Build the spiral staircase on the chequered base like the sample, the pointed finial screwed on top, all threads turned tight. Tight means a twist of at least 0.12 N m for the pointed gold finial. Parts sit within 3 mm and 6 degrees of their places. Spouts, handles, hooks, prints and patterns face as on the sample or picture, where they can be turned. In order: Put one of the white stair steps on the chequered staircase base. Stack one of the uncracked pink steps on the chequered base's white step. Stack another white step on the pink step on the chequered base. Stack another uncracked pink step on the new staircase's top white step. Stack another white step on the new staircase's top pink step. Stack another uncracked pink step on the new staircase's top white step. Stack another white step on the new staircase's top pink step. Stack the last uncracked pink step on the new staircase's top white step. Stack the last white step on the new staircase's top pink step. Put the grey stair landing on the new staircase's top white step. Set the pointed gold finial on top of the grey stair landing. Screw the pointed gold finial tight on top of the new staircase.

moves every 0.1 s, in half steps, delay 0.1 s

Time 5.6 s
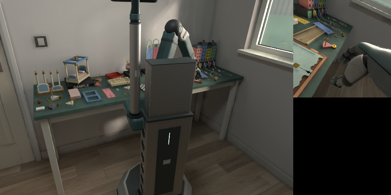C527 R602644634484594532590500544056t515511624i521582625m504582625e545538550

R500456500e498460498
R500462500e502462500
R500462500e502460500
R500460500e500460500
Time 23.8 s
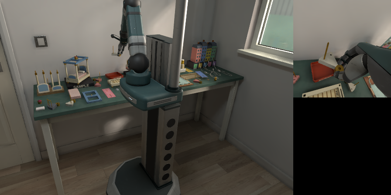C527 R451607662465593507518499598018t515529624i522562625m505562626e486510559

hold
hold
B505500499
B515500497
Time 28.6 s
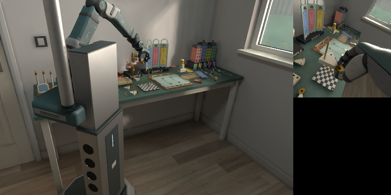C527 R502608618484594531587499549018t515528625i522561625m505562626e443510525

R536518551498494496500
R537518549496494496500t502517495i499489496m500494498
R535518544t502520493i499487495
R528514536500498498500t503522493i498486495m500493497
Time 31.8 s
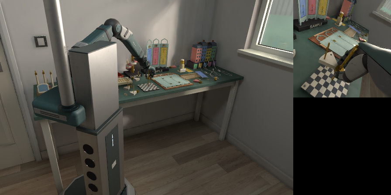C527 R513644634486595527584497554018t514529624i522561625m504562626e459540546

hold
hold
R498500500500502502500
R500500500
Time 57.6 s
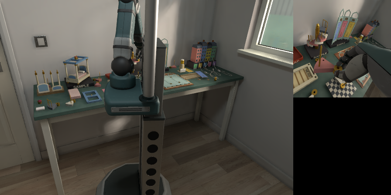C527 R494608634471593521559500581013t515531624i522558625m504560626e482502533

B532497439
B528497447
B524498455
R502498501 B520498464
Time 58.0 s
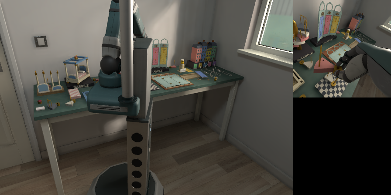C527 R506608631476593526574500567013t515531624i522558625m504560626e474502534

B515498473
R500500500 B509498482
R500500500 B504498492
R500500500t501520494m501489495
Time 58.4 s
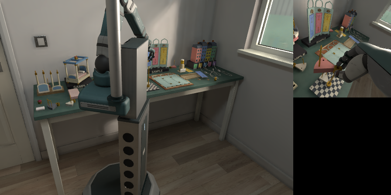C527 R510608630479593528580500561013t515531624i522558625m504560626e470502535

hold
hold
R509512506505502497500 B500500500
R517524513511502497500
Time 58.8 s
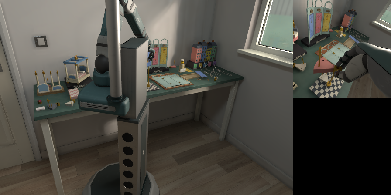C527 R510608630478593528580500560013t515530624i522557625m505560626e470502535

R519526515512504495500
R515520512509502496500
R509512504505502497500
Rt502522493
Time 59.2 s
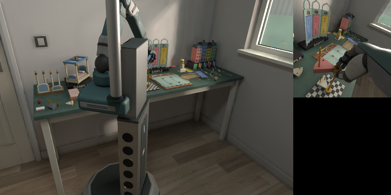C527 R513613633482592536581493559013t515530624i522557625m505559626e473504540

R500500500
hold
hold
R498500499502500499500
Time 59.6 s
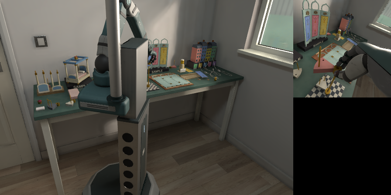C527 R514613633482591536581492558013t515530624i523557625m505559626e473505541

R499502498505500497500
R499502498505500497500
R499504498504500499500
R499504498504500499500
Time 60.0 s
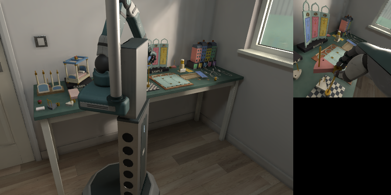C527 R514613633484591539581489558013t515530624i523557625m505559626e473505541

R501502498505500497500
R501502498505500497500
R499504498504500499500
R498504499504500499500
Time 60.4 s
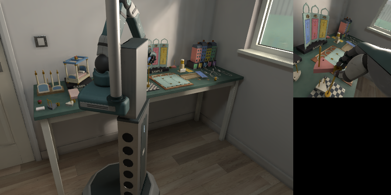C527 R514614632485589542581486557013t515530624i523557625m505559626e473505541

R500502500505500497500
R499502498505500497500t503522493
R499502498504500499500
R499506498
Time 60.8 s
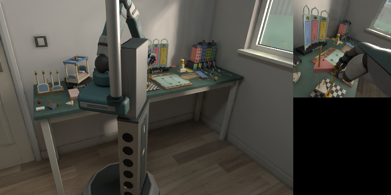C527 R513615632487588545580483557013t516530624i523557625m505559626e474505542

R500512500502500499500
R500514500
R500514500
R500518500
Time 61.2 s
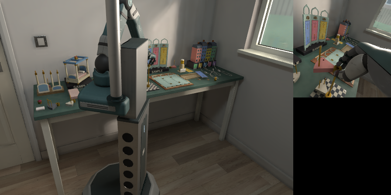C527 R513617632488588547580481556013t516530624i523557625m505559626e474506543

R500524500
R500532500
R498536501
R498542501
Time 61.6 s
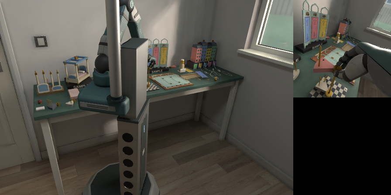C527 R514623632488588547580481556013t516530624i523557625m505559626e477509547

R498546501
R498546501
R498542499
R498536499
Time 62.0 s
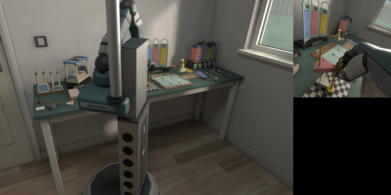C527 R514633632488588547580481556013t516530624i522557625m505559626e480514553

R498530501
R499524502
R498518499
hold
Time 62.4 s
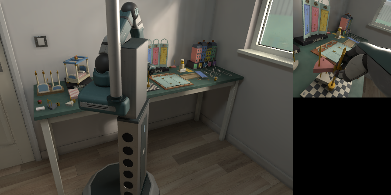C527 R514639632488588547580481556013t516530624i522557625m505559626e482518558

hold
R498502501
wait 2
R498502501
R499504502
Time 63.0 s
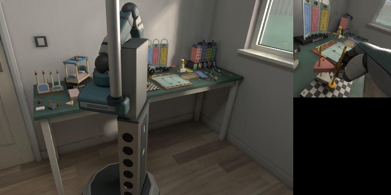C527 R514639632488587547580481556013t516530624i522557625m505559626e483519559

R499506502498498499500
R498508501
R498508501
R499510502
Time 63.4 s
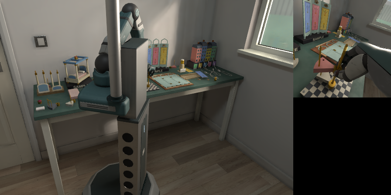C527 R514641632488588546580482557013t516530624i522557625m505559626e483520559

R499510502
R498510501
hold
hold
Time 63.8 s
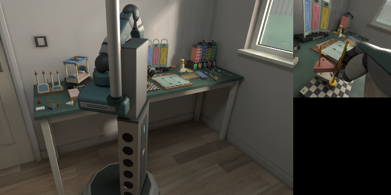C527 R514643632488588546580481557013t516530624i522557625m505559626e484521561

hold
R498510501
R498520501
R499528502
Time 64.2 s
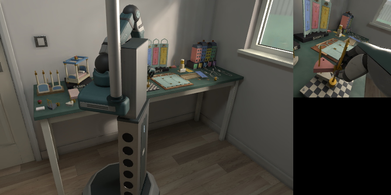C527 R514644632488588546580481557013t516530624i522557625m505559626e484522561

R498534501
R498536501
R499536502
R498532501
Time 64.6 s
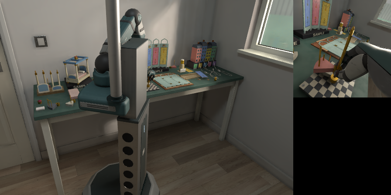C527 R514651632488588546580482557013t516530624i522557625m505559626e486527565

R498526499
R498520501t504522493i497484494m500489494
R499514502
R499506502
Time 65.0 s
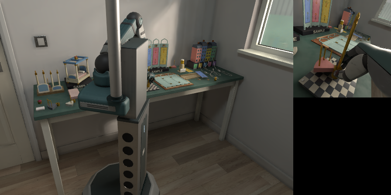C527 R514656632488588546580482557013t516531624i521558625m505560626e488532568

Ri499485494m500488494
R500504500500500500500
hold
hold
R500500500500500500500
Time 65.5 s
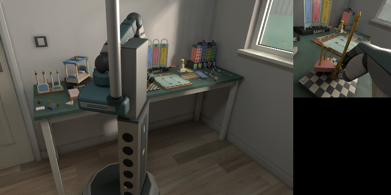C527 R514657632488588547580481557013t516530624i520558626m504559625e488532569

Rt503522492
hold
hold
R500500500500500500500
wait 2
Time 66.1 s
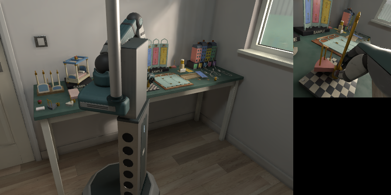C527 R513657632488587547580480557013t515531624i520558626m503559625e488533569

hold
Rt502520493i500486494
Rt501510497i500493497m501494497
Rt500499500i500501500m500501500
Rt500498500i500503500m500503500
Rt500496500i499505500m500504500
Rt500489500i499515500m500512500
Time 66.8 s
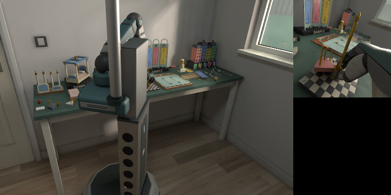C527 R513657632488587547580480557017t515529624i520559625m503562626e488532569

Rt500485500i500522499m500518499
Rt500490500i501520499m500513499
Rt500496500i502507500m501506500
Ri501499501
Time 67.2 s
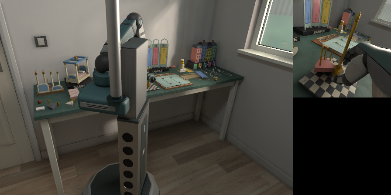C527 R513657632488588547580480557048t515516624i520581625m503578625e488532569

hold
hold
R500482500498500501500
R500460500
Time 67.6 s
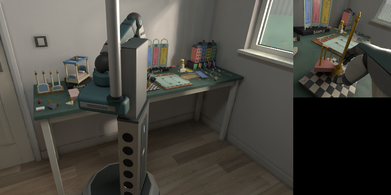C527 R513656632488588547580481557046t515516624i521578626m504577626e488532569

R500438500
R500424500
R498410499
R494402500500498500500
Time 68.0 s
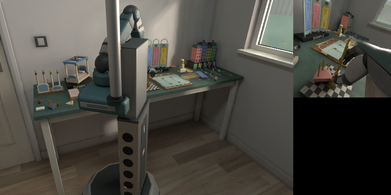C527 R514642632488588546580481557046t515516624i521578626m504577626e484522562

R478400506499494498500
R458408512497488497500
R435430518497482495500
R416456521496476493500
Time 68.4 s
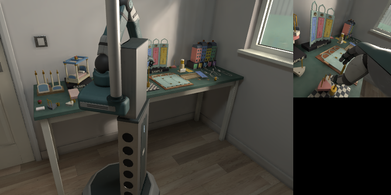C527 R507621634486589544576481562046t515516624i521578626m504577626e475509548

R402486520494472492500
R395508516496470493500
R391516513496470493500
R390518508496470493500
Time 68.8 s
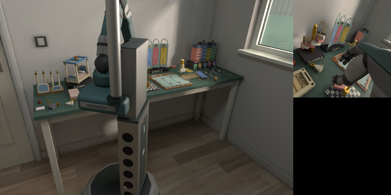C527 R486619637484591537560479578046t515516624i521578626m504577626e467506545

R389518504496468491500
R388518499496468491500
R390518494496468491500
R390518487498468491500
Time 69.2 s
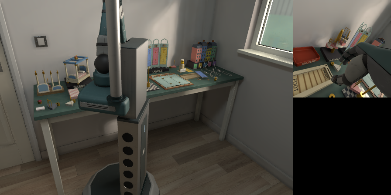C527 R463623637482594530538478590046t515516624i521578626m504577626e460506547

R391520482498468491500
R390520477498468491500
R391518473498468491500
R393518468499466489500
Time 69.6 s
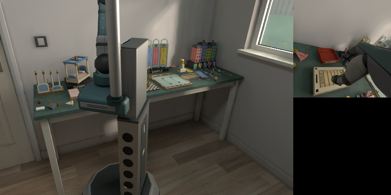C527 R440627632483595525513477597046t515516624i521578626m504577626e453507549

R396518462501466490500
R397520458500466492500
R398520455501466490500
R402520449501466490500
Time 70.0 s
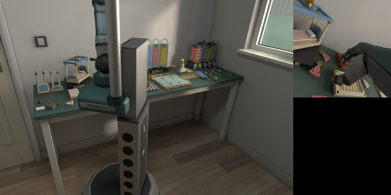C527 R419631624486597521486477596046t515516624i521578626m504577626e445507549

R407520444501466490500
R413518444500468492500
R426516450502472494500
R439514455502476494500
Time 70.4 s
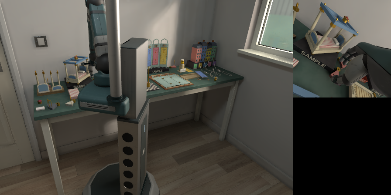C527 R400635613488598518461479590046t515516624i521578626m504577626e436509548

R454510463501482496500
R467506475501488498500
R483504487501494498500
R493502494
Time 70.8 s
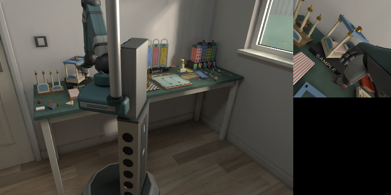C527 R392637606489598518450479584046t515516624i521578626m504577626e431509547

hold
R498498499500500500500
B500500501
B500500508
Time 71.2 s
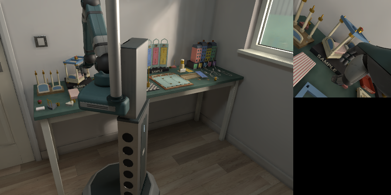C527 R392637606489598518450479584046t515516624i521578626m504577626e431509547

B500500523
R499500498 B500500539
B500500552
R500500500500500500500 B500500561
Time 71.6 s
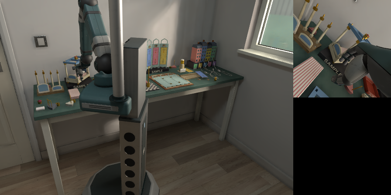C527 R383637598488598517443479579046t515516624i521578626m504577626e428509544

R500500500 B500500567
B500500568
B500500566
B500500559
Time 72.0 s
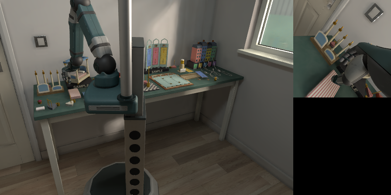C527 R366637579485598514428479566046t515516624i521578626m504577626e421509535

B500500548
B500500535
B500500520
R499500502 B498500507
